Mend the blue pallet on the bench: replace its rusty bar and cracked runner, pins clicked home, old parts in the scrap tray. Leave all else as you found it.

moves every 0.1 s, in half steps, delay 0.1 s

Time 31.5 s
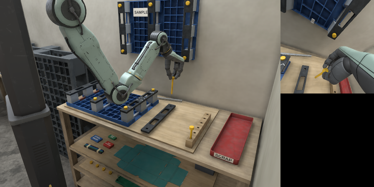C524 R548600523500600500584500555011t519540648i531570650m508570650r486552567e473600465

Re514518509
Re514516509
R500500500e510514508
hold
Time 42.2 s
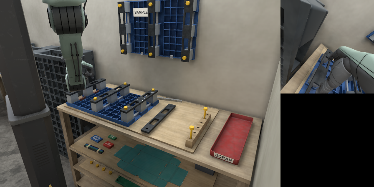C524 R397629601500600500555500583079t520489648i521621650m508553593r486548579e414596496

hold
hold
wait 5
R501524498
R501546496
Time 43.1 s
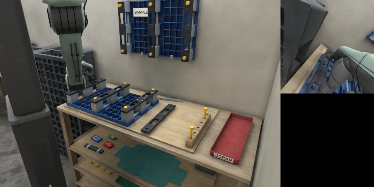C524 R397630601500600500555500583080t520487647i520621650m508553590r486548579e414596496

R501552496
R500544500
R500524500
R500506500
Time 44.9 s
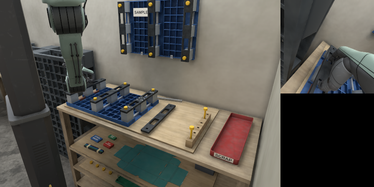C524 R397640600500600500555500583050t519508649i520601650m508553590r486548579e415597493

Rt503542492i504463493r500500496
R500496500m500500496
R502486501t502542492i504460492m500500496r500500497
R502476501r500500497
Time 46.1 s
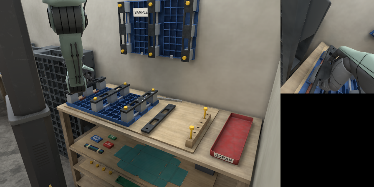C524 R398636600500600500555500583046t519512649i519600650m508553576r486550569e415597493

R508478495t504540492r500502499
R525480484
R543494471t503539493i505463493
R560512458
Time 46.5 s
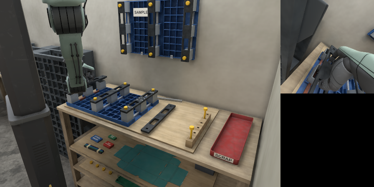C524 R401633598500600500555500583046t520512649i518600650m509554576r486552567e417598492

R574522451
R581526447
R579528448t502538493i506464493
R574534451t502537493
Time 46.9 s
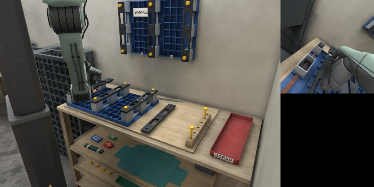C524 R416638588500600500555500584046t520512649i518600650m509554576r486552567e425606481

R565542458t502538493i505464493
R543546471t502539492i503462492
R520546486t503540492
R506540496
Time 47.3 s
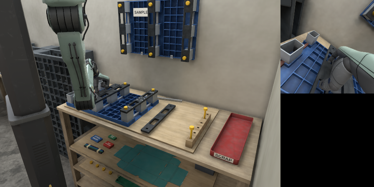C524 R430648578499600500555500584046t518512649i519600650m509554576r486552567e432611468

R501528498
R498514499t504538493i505463493
hold
hold
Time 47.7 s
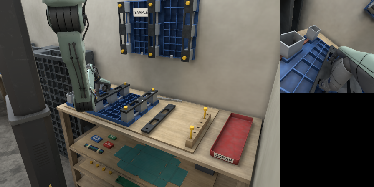C524 R431654578500600500555500583046t518512649i519600650m509554576r486552567e432612467

hold
Rt502529496i503472496
Rt501510500i501490500
R501498498t500499500i500501500
hold
Ri500501500
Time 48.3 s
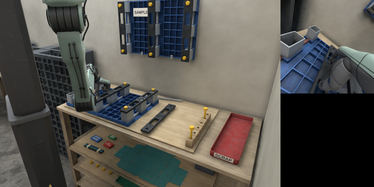C524 R431653578500600500555500583049t519510649i519601650m509554576r486552567e432612467

Rt500500499
Rt500498500i500502500
R500496500t500493500i500506500m500499504r500498503
R500492500t500492500i500510500m500499507r500497507
R500488500t500496500i500506500m500500507r500497508
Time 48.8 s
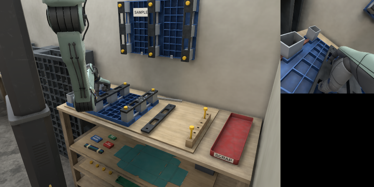C524 R431653578500600500555500583058t519504648i519608650m509553579r487550570e432611467

R500478500i500501500m499500507r500498507
R499466502i500497500m499500507r500500505
R497450514t501501500i500498500r500500504
R493442531m500500503
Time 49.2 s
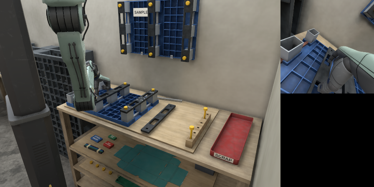C524 R430647579500600500555500583059t519503648i519609650m508553587r487548578e431611468

R485450558
R479464580
R477470590
R479472590
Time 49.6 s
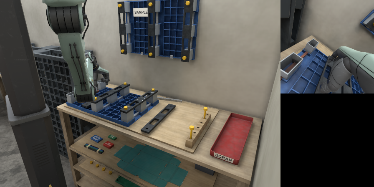C524 R426636595500600500555500583058t520503648i519609650m508553589r487548579e428603487

R479472590
R477472590
R477472590
R477474590
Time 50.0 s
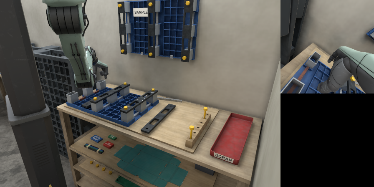C524 R421630615500600499555501583058t520503648i519609650m508553589r487548579e424590505

R479484580
R483496564
R489514541
R495526519
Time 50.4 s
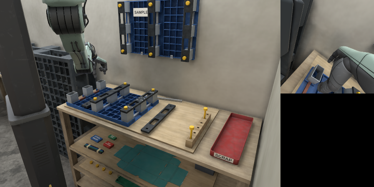C524 R418629630500600499555501583058t520503648i519609650m508553589r487548579e421576518

R498524506
hold
hold
hold
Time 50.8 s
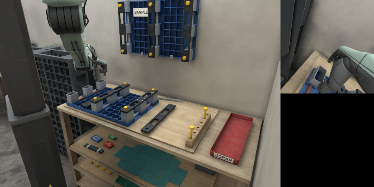C524 R417632631500600500555500583058t520503648i519609650m508553589r487548579e421576518

R500502500i501501500m500500501
Rt500496501i503505501m499501514
Rt500490500i507511500m498512537
Rt500486499i509513499m499546554
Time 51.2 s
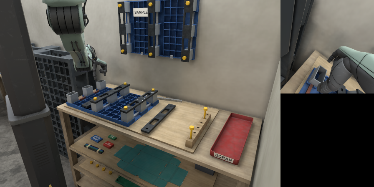C524 R417632631500600500555500583066t519499649i523615651m507554606r487548579e421576518

Rt500488499i508509499m501562545
Ri505506499m502553521
Rm502533504
Rm501515500
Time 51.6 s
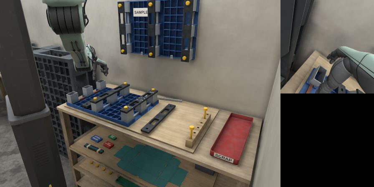C524 R417632631500600500555500583115t519487648i531625649m508618650r487548579e421576518

hold
hold
R501520498
R501540498
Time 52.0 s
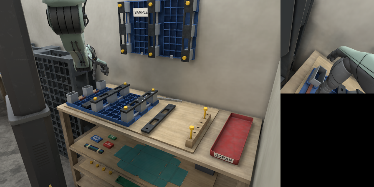C524 R417633631500600500555500583115t519487648i531625649m508625650r487548579e421576518

R500546500
R499542502
R500538500
R501532498
